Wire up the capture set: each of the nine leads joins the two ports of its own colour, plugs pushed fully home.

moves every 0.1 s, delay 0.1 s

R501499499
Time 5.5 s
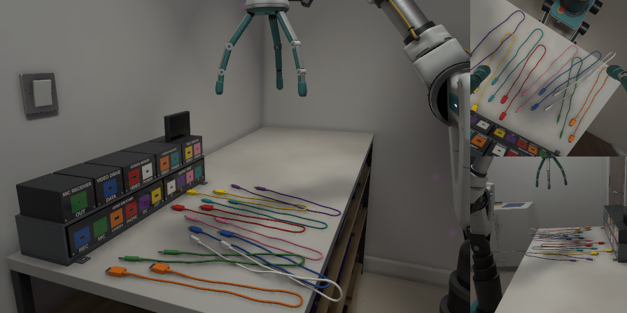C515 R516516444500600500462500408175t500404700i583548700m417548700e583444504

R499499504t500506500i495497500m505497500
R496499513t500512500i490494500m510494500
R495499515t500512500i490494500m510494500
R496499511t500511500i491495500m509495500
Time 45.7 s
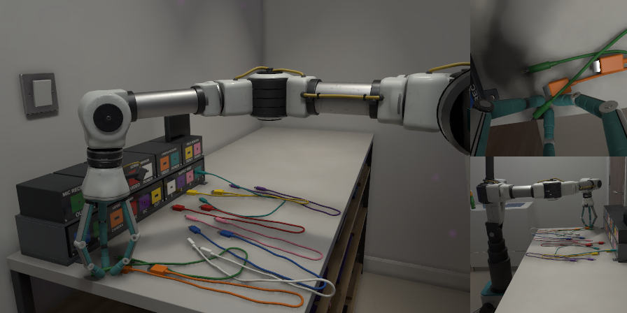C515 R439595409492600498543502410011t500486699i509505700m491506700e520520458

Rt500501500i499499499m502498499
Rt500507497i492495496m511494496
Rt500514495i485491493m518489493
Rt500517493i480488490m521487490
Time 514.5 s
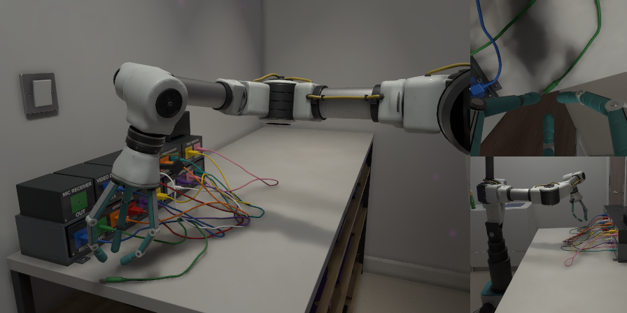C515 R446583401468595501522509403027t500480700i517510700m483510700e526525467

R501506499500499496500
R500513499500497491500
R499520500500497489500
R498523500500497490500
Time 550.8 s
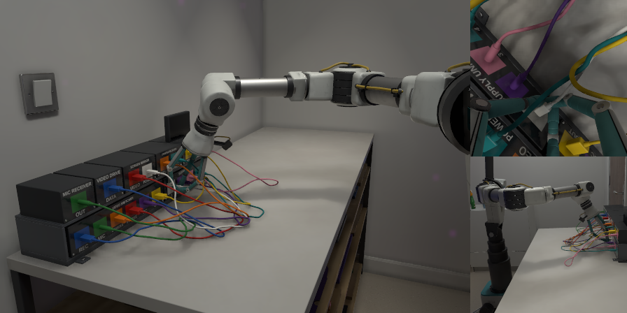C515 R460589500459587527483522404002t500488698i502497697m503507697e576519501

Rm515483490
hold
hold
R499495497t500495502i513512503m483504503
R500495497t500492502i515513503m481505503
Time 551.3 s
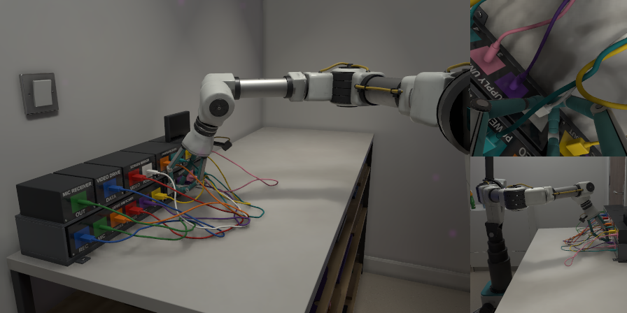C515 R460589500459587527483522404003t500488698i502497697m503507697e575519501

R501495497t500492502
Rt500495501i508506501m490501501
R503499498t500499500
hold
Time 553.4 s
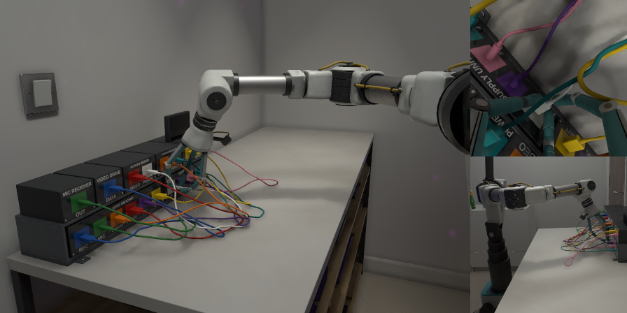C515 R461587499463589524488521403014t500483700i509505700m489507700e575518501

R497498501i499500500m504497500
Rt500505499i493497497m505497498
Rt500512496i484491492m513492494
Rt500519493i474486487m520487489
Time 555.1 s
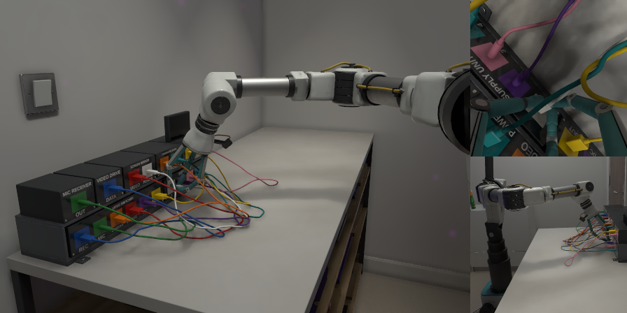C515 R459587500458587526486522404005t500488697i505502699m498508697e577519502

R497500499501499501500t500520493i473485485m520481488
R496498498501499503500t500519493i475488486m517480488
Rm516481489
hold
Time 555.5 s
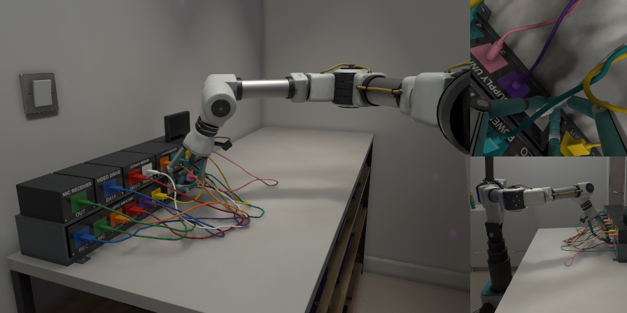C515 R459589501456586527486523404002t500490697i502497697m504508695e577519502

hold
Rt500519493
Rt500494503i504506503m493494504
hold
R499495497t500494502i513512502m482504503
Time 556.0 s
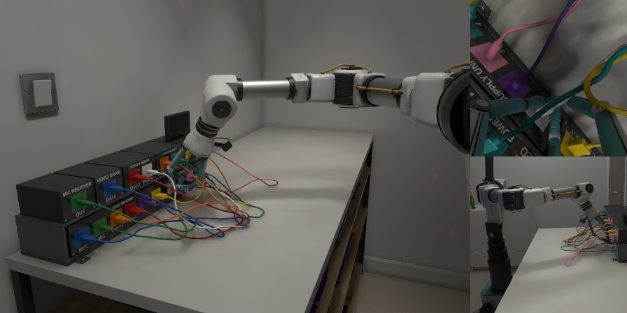C515 R458588501456586527486523404006t500486699i505498699m501507699e577519502

R502497498t500493500i512512501m481504500
R504498499501500500500i510508500m481504499
Rt500497500m491501500
R502499498m493500501
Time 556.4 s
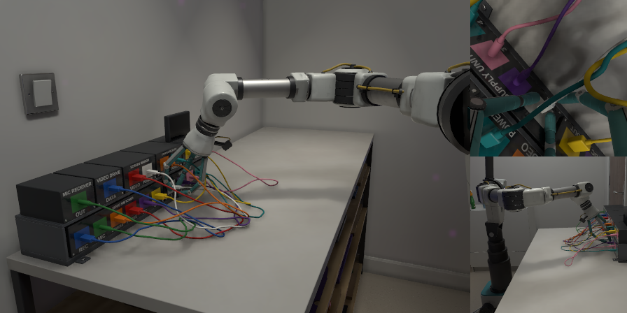C515 R459588500456585527486524404027t500479699i517510699m485511698e578519502

Rm494499502
R502498498
R502498498m494499502
R503497497499500499500
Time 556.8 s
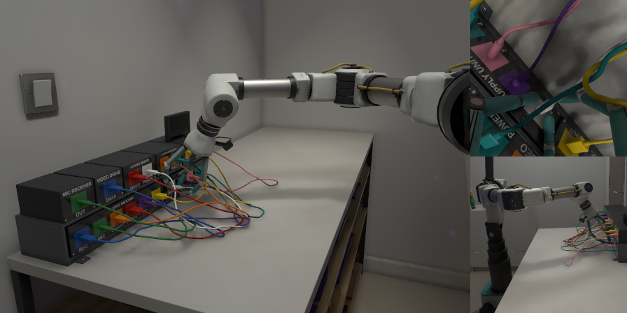C515 R459588500456585527486524404028t500479699i518510699m483511699e578519502

R504496495499498498500m495499501
R504496495499498497500
hold
Rm502501500
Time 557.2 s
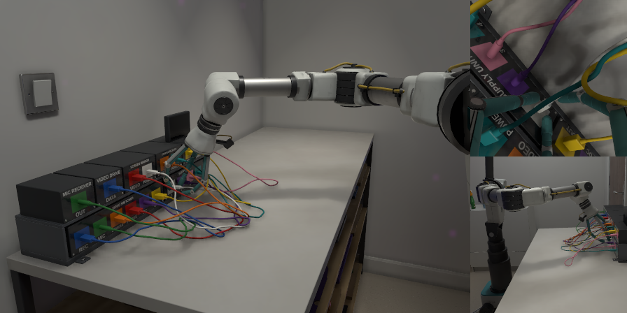C515 R460587499457587526489523403031t500479699i518510699m478510700e578519502

Rm504501499
hold
hold
R503495498500499500500t500498500i502501500m499501500
R506492497500498500500t500497500i503502500m498501500
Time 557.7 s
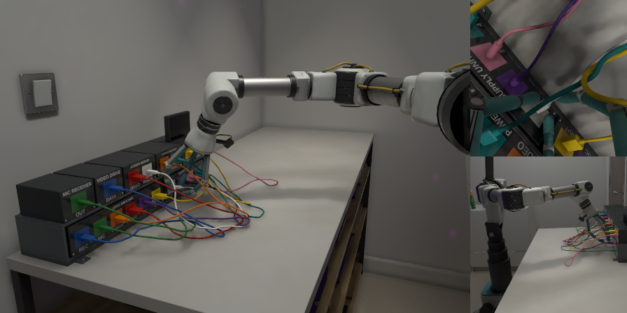C515 R461587499458587525489523403029t500479699i518510699m482511699e578519502

R508489495500497500500t500495500i505503500m496502500
R510488494500497500500t500498500i503502500m498501500
R510487494t500495500i506503500m495503500
R511486495t500497500m497502500e510494502
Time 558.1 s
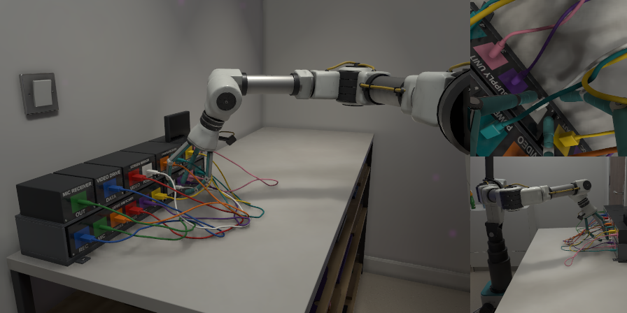C515 R463584498457587524492523403037t500475699i522513699m479512699e581518503

R511486494t500494500i508504500m495503500
R511486494t500498500i505502500m498501500
R511488495t500495500i509504500m495503500
R510487496t500498500i507503500m498501500
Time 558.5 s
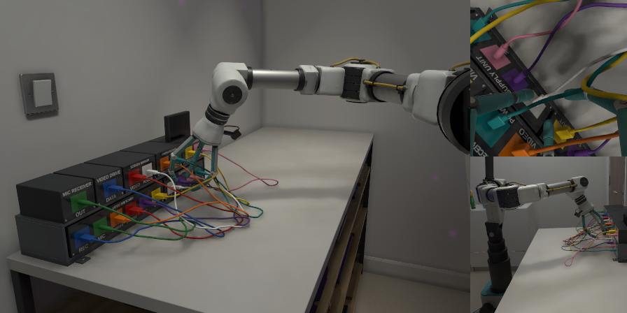C515 R466580496457587524492523403048t500470700i526516700m474515699e584516503

R509487496t500494500i510505500m495503500
R507488496t500497500i505502500m497501500
R507488497t500494500i508504499m494503500
R507486497t500497500i505502499m497502500
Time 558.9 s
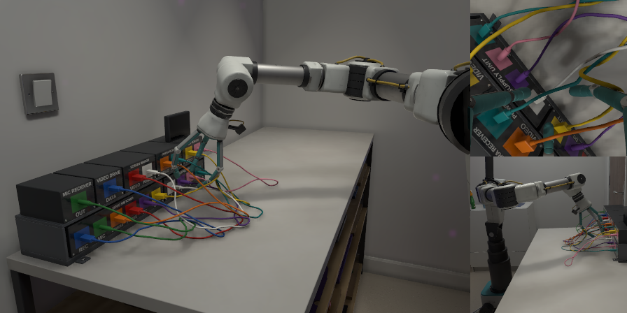C515 R469577496457587524492523403062t500464700i535520699m469518699e586515504

R507483496t500494500i506503499m495503500
R507481496i504502500
R507477500500499500500t500496500i504502500m497502500
R507474506499499500500t500504500i500500501m503498500
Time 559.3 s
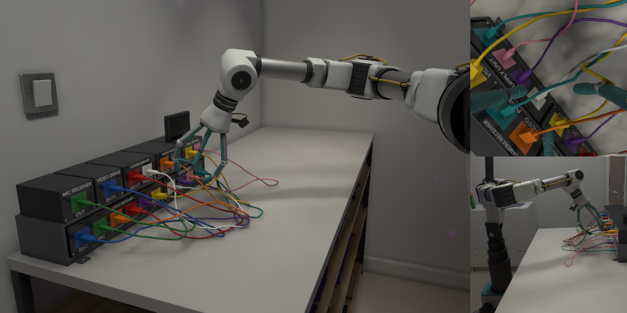C515 R471572495457587524492523403073t500459699i540523699m465520699e587514504

R508473516498500500500t500510500i493496501m509495500
R509475524497501499500t500512500i490494501m510494500
R511480531494503498500t500512500i490494500m510494500
R512484535492504497500t500511500i489494500m510494500
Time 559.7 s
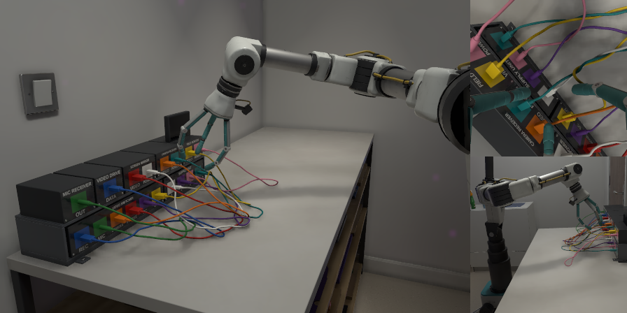C515 R474563501457588522492520402056t500469700i534519700m472516700e591512504

R512488537490505497500t500505500i489494500m504497500e509499501
R512490538489506497500t500503500i489494500m504498500
R512493539488506497500t500512496i486492496m515492495
R511496539487506496500t500501500i499499500m502499500
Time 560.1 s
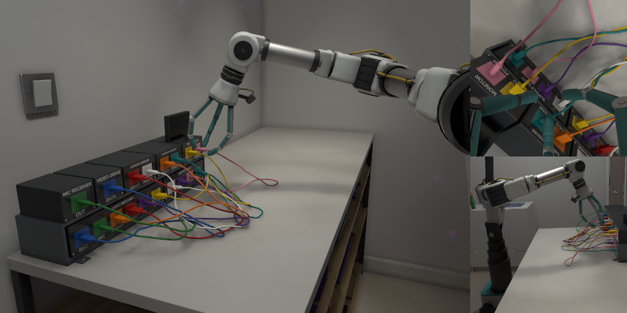C515 R478560513462591513487509401035t500477699i521512700m479512699e593512504

R511500539488506496500i501500501
R510503537489506497500i504502502
R508506532491505498500
R506507526494503498500
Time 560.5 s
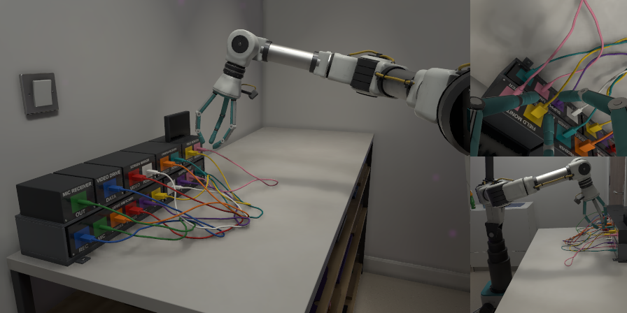C515 R482561526466594502480495402032t500477699i520511700m481511699e591513504

R503506515497502499500
hold
hold
R501498499
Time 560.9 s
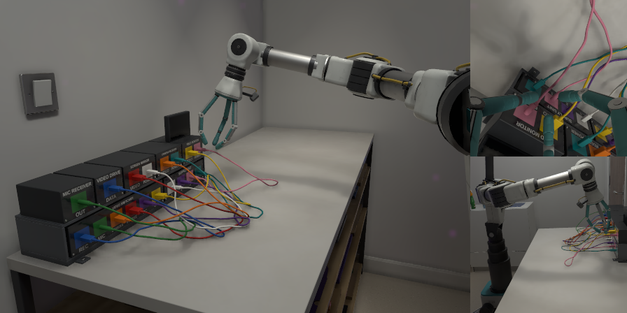C515 R483563532467595498478491403032t500477700i520511700m481511699e590513504

hold
hold
R501507497m499501500
R502516497
R502523497
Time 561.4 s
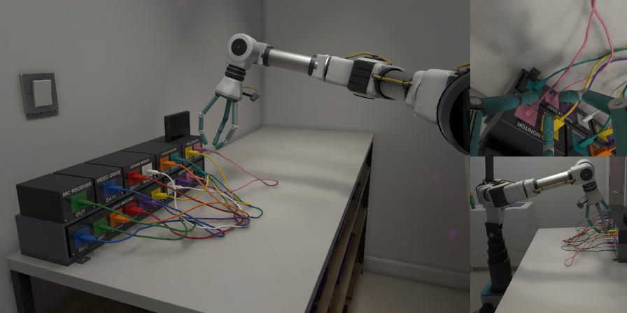C515 R483563532467594499478491403032t500477700i520511700m481511699e590513504

R502524498t500501500i499500500m501499500
R501527498t500506499i493496498m507496498
R501530500t500502500i498499500m502499500
R500528502t500506498i492496498m508495498
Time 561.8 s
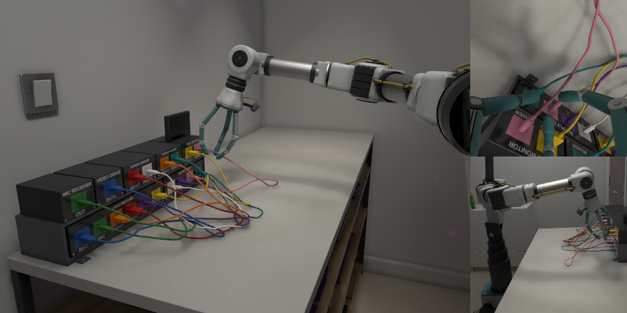C515 R483572531467594499478491403029t500479699i518510699m482510699e591517505

R499522502t500518494i478488492m521488492
R497516501500500500500t500500501i499500500m500499500
R496513500t500510497i487492495m513493495
R494512500t500493503i508505504m492505504
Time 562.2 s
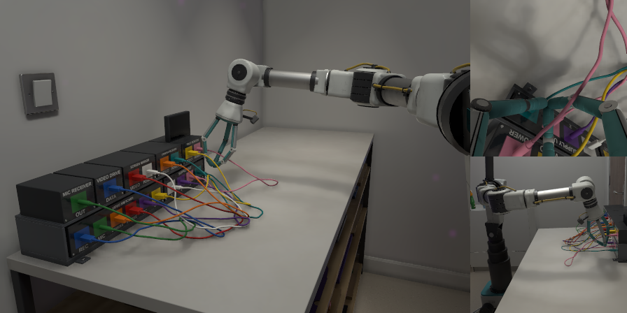C515 R482581532467595499478491403006t500488697i507504696m492504696e591520505

R493512500t500497502e491502498
R492512500
R493511500
R495507500
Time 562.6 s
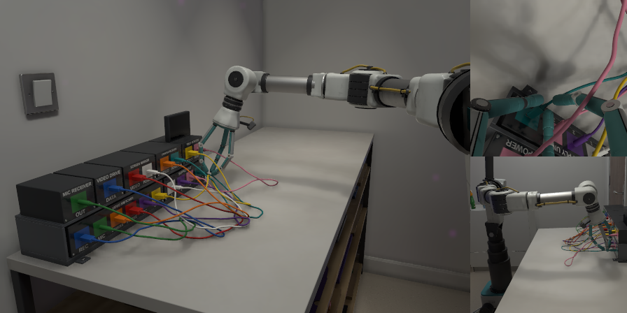C515 R480586533468595498478491403017t500485700i512507699m487507699e588520504

Ri501501501
hold
Rm499500501
Ri499501500
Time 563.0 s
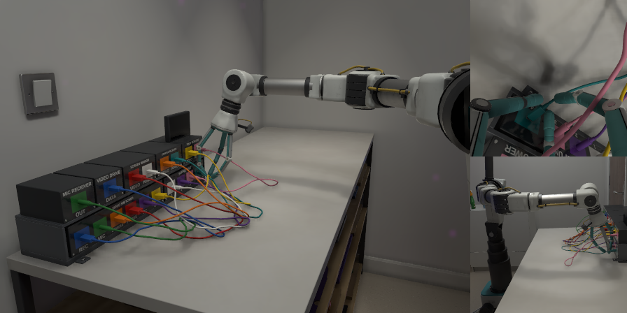C515 R479588533468595499478491403019t500485700i514507700m487509700e587521504

Rm499500501
R501499498m499499500
R502499497
R503499498t500506500i495498500m500499500
Rm501499500
R501499499t500506500i495498500
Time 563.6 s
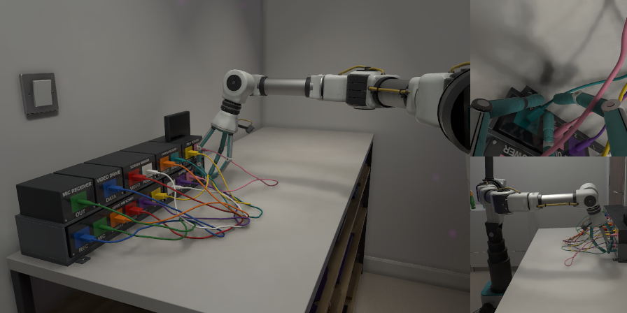C515 R479588533468595499478491403014t500489700i512506700m486508700e588521504

Rt500506500i494498500
Rt500506500
Rt500506500i493497499
Rt500500499i492496498
Rt500506498i491495497m506496498
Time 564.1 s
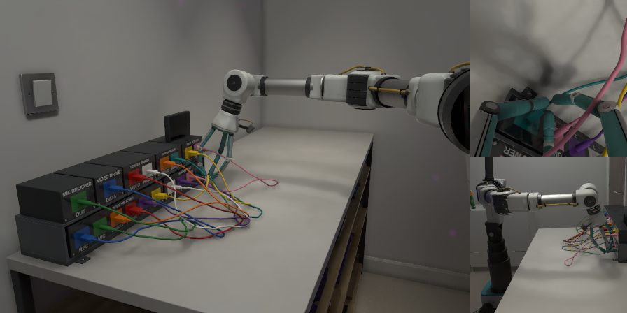C515 R480588533468595499478491403010t500494700i511506701m487509700e588521504

Rt500510496i487492494m511493496
hold
hold
R499498499m505496498
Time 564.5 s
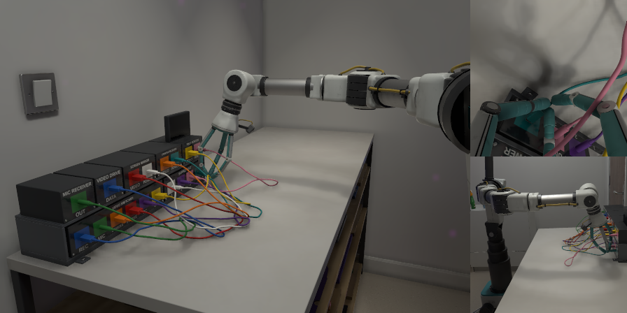C515 R480588533468595499478491403004t500496699i510505701m492506698e588521504

R498498499
hold
R497498499
R497498500
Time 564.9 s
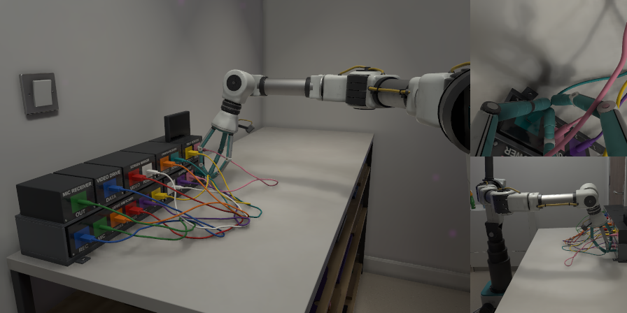C515 R479588533468595498478491403004t500496699i510505700m492506698e587521504

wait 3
R498498500
R498498502
R498498503
R498498503
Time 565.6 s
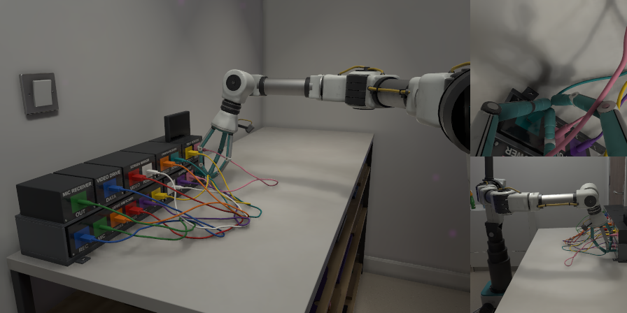C515 R479588534468595498478491403003t500497699i510505700m492507698e587521504

R497498503
hold
Rt500505498i487493495
hold
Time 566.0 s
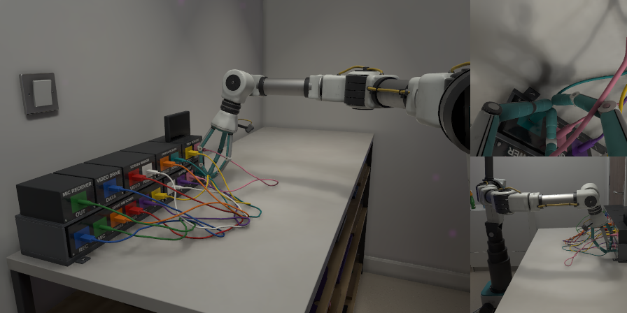C515 R479588534468595498478491403003t500499698i511506701m494509698e586521504

hold
R500498499t500503499i488494496
R502498498501499501500t500497500i493497497m499495500
R502499497503494500500t500490501i499500498m496497501
R502500497504489499500t500489501i501501499m495499501
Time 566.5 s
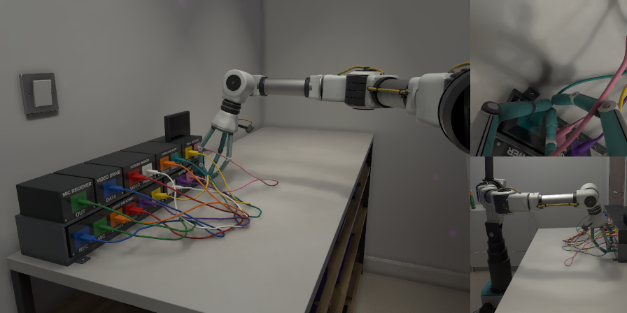C515 R479588534468595498480491402005t500495698i510505700m493507699e587521504

R501500498504489498500t500491501m495499501
Rt500503500i497499500m497499501
R500499499t500505500i496498500
R499499499
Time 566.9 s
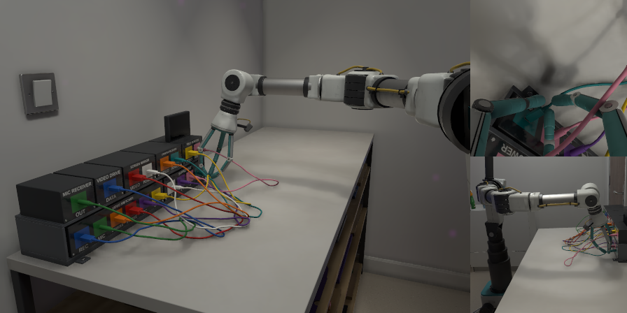C515 R480588534470595498489495401009t500492699i509506700m489507699e586521504

R498499500t500504500i496497500m499500500
R497499500t500505500i495497499
R497499500i494496499
Rt500501500i496498499m499498501
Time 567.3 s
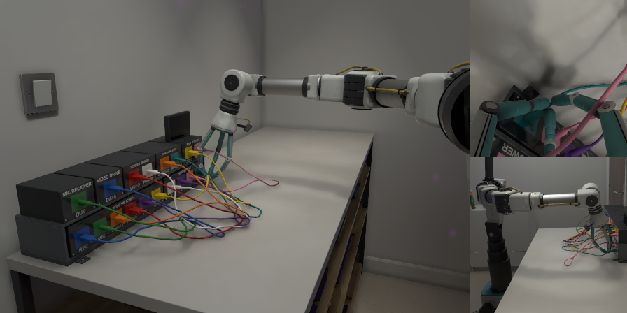C515 R479588534470595498489495401006t500495700i509506701m491508699e586521504

Rt500508496i486492494m509492496
Rt500509496i484490493m510491496
R498499499t500508497i486492494m508493497
R498498499t500506498i488492495m506494498
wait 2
R498498500
R498497501
hold
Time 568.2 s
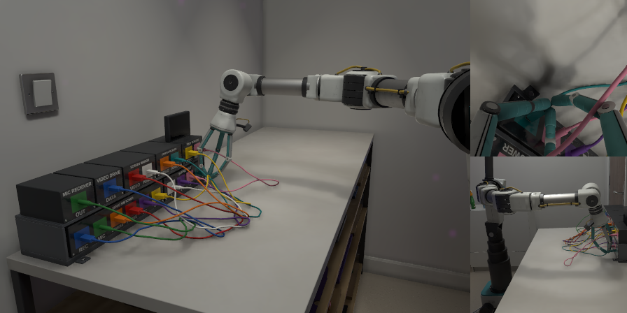C515 R479588534470595498489495401004t500496699i509506701m493507699e585521504

R497496502
hold
hold
hold
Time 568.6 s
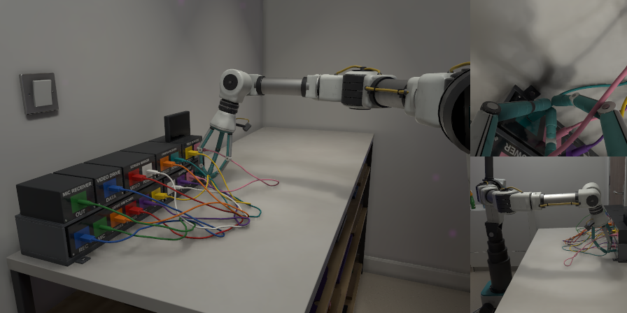C515 R479588534470596498490495401003t500497699i509506701m494508699e584521503

R498498499i488492495
R500498497t500502499i491494496m503494499
R501499496t500495500i497497498m499496500
R501499496t500491501i501500499m496498501
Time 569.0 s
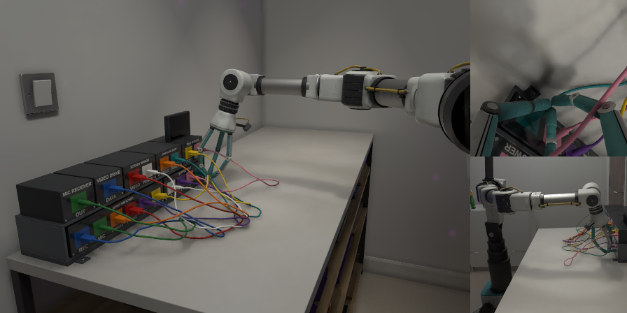C515 R479588534470595498489495401004t500496699i509506701m493507699e585521504

R502500496t500492501i501501499m496499501
R502502497t500494501i501502499m496500501
R502502497t500498500m496500501
R501502498
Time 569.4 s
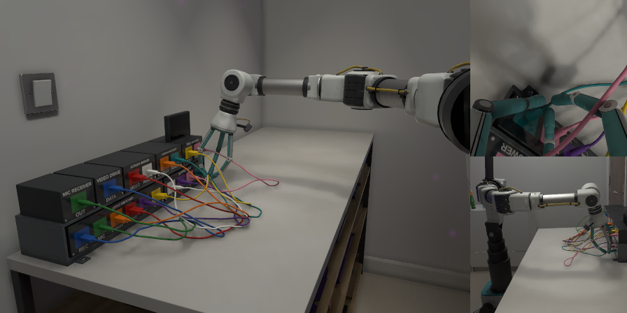C515 R479588533470595498489495401011t500487700i510505699m490507700e586521504

R501501498t500501500m498499500
Ri502502501
Rt500505500i498499501m505497500
Rt500506500
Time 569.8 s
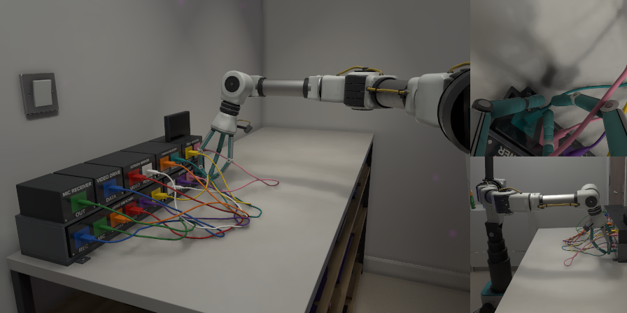C515 R480589533470595498489495401012t500488700i510505698m488506700e586521504

Rt500506500i497499501
Rt500505500i496498500m500500499
Rt500506500
Rt500501500i495497500
Rt500500499
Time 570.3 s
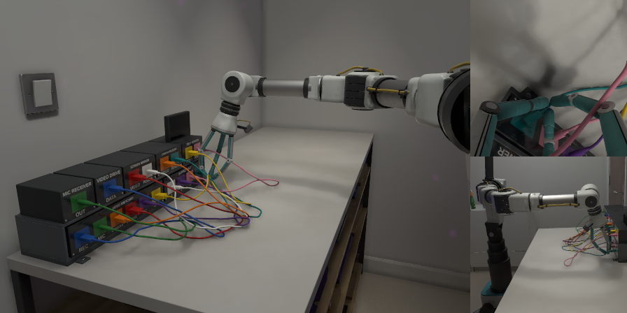C515 R480589533470595498489495401005t500494701i507505700m489507700e586521504

Ri494496499
Ri494496499
Ri497498499
Rt500509496i488493494m511493495
Rt500517493i478487489m521487491
Rt500523490i471483484m528483486
Rm526484487
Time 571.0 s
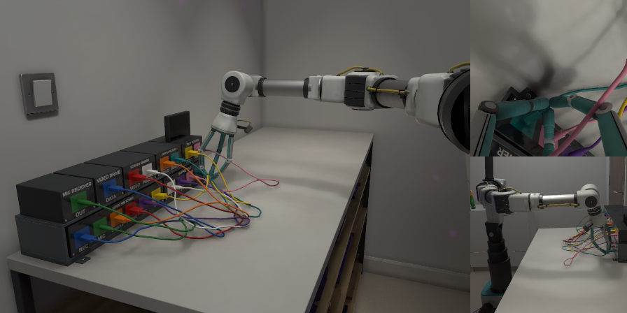C515 R480589533470595498489495401001t500495699i505504700m493506699e586521504

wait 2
R500497500t500523489i469481482m527482485
R500495501
R500494502t500524489i469480482
R499493503
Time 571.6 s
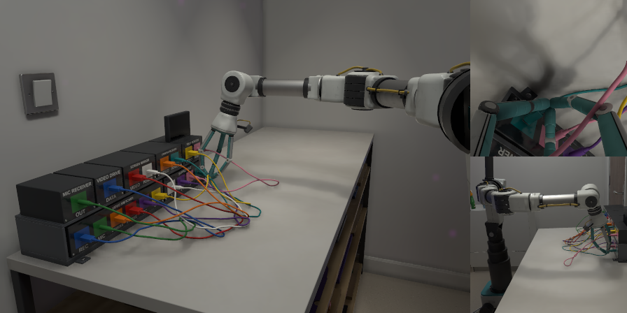C515 R480589534470595498489495401000t500496698i505505700m494506698e586521504

hold
R497495501
hold
hold
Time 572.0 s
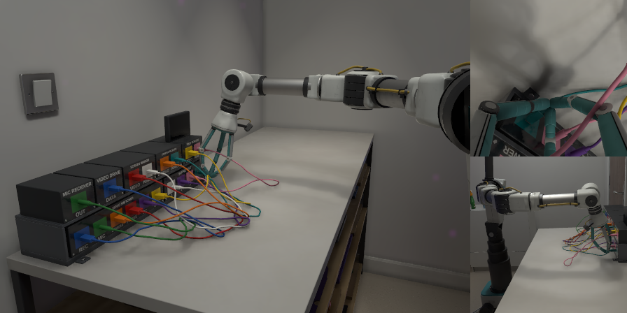C515 R480588534470595498489495401000t500496698i505505700m494506698e586521504

hold
R497496500t500526488i465478479m530480483
R496496500t500527487i464478478m531479482
R495496500
R494496501
